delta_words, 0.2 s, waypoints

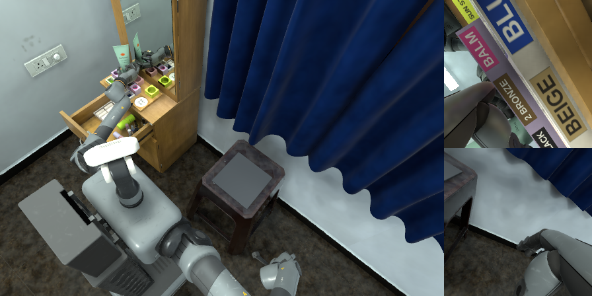R 365 1233 186, -1 100 0, 85 0 53, 96, tips 17 -13 122, 29 106 123, 6 107 125, -18 107 121. L -381 1149 1133, -43 13 89, -90 -5 -42, 56, tips 16 -10 124, 27 -83 125, 6 -82 125, -13 -41 64. Base. Camera 1365, 10 86 50, 99 -11 0

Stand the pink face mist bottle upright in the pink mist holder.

R right 0 L right 8 up 3 near 16 open 1t500500500i500500500m500496500r500501503
